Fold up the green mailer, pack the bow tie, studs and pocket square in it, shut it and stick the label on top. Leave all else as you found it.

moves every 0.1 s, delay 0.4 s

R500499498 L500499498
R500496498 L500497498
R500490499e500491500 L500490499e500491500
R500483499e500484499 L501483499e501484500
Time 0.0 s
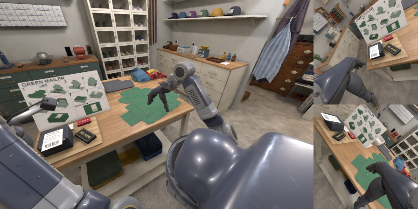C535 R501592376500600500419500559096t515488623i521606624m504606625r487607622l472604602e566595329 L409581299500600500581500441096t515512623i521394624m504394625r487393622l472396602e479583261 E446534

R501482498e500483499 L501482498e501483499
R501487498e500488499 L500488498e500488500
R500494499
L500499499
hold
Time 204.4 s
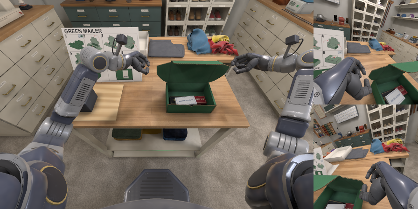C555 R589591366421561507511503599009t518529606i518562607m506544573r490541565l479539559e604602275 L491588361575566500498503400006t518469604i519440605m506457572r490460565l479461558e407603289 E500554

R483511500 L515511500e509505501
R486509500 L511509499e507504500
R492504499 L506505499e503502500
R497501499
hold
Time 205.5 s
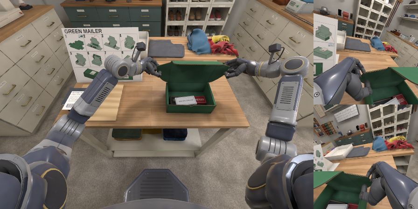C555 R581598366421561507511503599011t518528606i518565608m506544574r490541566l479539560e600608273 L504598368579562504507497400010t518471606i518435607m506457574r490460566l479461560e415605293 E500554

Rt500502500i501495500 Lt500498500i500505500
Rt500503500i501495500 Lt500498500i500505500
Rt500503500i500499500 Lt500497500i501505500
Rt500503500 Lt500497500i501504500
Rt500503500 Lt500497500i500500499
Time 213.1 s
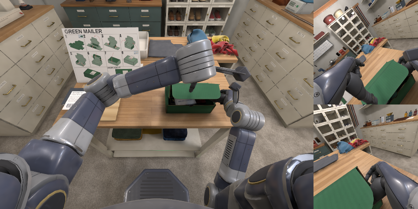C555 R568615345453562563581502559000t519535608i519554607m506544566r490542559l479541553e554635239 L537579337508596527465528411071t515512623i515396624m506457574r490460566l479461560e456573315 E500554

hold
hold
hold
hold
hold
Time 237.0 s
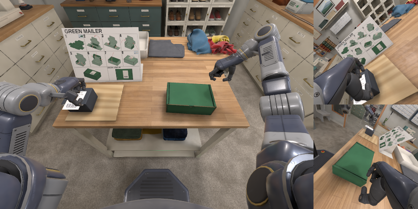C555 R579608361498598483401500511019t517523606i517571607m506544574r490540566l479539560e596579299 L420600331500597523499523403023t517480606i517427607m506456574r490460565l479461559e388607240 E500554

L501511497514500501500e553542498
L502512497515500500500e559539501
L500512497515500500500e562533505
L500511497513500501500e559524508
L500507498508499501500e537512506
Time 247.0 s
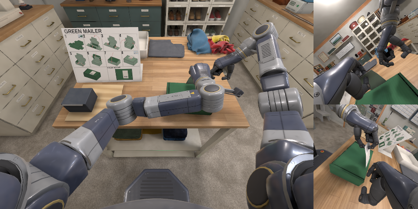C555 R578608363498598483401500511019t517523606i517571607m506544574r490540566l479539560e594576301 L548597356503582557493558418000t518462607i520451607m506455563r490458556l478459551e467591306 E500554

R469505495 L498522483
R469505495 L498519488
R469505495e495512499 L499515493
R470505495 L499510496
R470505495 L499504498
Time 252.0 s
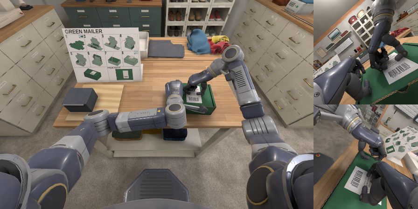C555 R547620347498599484401500512016t516525605i517569607m506544573r490541565l478540559e592602290 L524616350505584554493554416009t518470606i517435608m506457574r490460566l479461559e443606301 E500554

R499503494 Lt500502501
hold
hold
R503484498i500501501e511485503 L496487500t500507503i500496500
R507466497t502493510i498507510m500500501e521470506 L491468500t499516503i499488500
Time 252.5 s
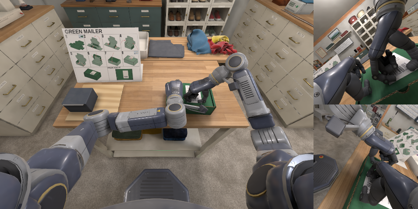C555 R546621336498599484401500511017t516525605i517569607m506544573r490541565l478540559e597604282 L523615350505584554493554416010t517470606i517435608m506457574r490460566l479461559e443606301 E500554

R517462494t501481517i498523517l501499500e527463499 L481461497501500500500t497518507i498480511
R526467489t499468516i498531515m500500502r500499501l501499501e530461490 L471467493t498518513i498477518
R533473487t499470508i500527506m500500501e528467483 L464473492t500523514i499477515
R537479487t499482501e525468480 L460479493t502523509i500480505
R538482487t499493499i501504499e524465477 L459481494t501516502
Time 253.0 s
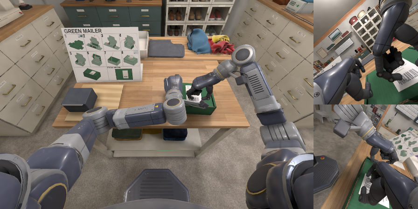C555 R548611335498598483401500511023t517521611i516574613m506544573r490541565l478540559e602597282 L521607349505584554493554416024t517481609i517428608m506457574r490460566l479461559e442604302 E500554

R537482487e519468479 L460482494t499507499
R533484489e513474483 L464484494t498503499
R526487491e509479486 L471487494
R514493494e505486492 L484493497
Re501495499 L495498499
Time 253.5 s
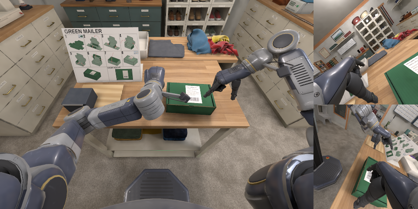C555 R568598328497599483401499511070t516488623i515604624m506544574r490540566l479539560e617578272 L500594346505584554493554416070t517510623i515395624m506457574r490460566l479461559e428602301 E500554

hold
hold
R499499499
hold
hold
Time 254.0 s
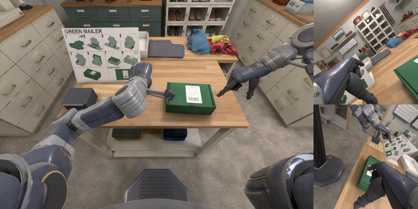C555 R578594325497599483401499511071t516488623i515605624m506544574r490540566l479539560e622569265 L490589345505584554493554416072t515512623i515395624m506457574r490460566l479461559e419602298 E500554

R498499499
hold
hold
hold
hold
hold
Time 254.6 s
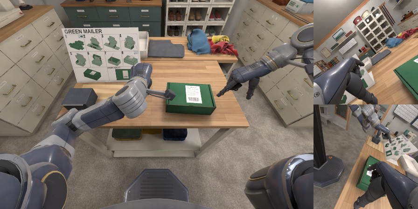C555 R578594325497598483401499511071t516488623i515605624m506544574r490540566l479539560e622569265 L490589345505584554493554416072t515512623i515395624m506457574r490460566l479461559e419602298 E500554

hold
hold
hold
hold
hold
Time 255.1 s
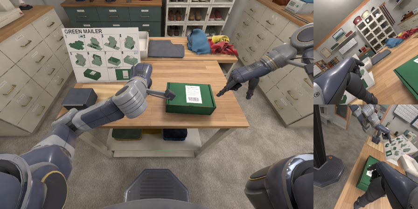C555 R577594325497598483401499511071t516488623i515605624m506544574r490540566l479539560e622569265 L490589345504584554493554416072t515512623i515395624m506457574r490460566l479461559e419602297 E500554

hold
hold
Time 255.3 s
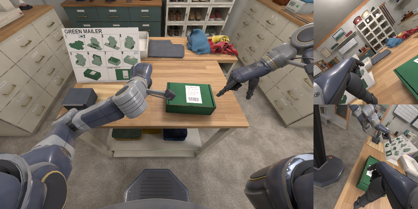C555 R577594325497598483401499511071t516488623i515605624m506544574r490540566l479539560e622569265 L490589345505584554493554416072t515512623i515395624m506457574r490460566l479461559e419602297 E500554

hold
hold
hold
hold
hold
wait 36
done
